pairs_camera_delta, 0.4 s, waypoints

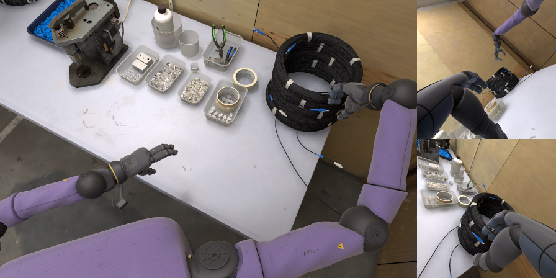R 361 -86 804, -11 51 86, -9 -86 50, 38, tips 17 13 105, 26 67 106, 7 67 106. L -138 65 853, 55 -2 83, -63 65 43, 83, tips 17 12 104, 26 -92 106, 7 -92 106. Camera 940, 1 -43 -90

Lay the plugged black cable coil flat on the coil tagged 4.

R: position x=-2 y=+11 z=-8 rotation rx=+0.3 ry=-0.5 rz=+0.3 grip=-1 thumb thumb_x=+0 thumb_y=+0 thumb_z=+0 | L: position x=+0 y=+0 z=+0 thumb thumb_x=+0 thumb_y=-1 thumb_z=+0 index index_x=+0 index_y=+1 index_z=+0 middle middle_x=+0 middle_y=+0 middle_z=+0
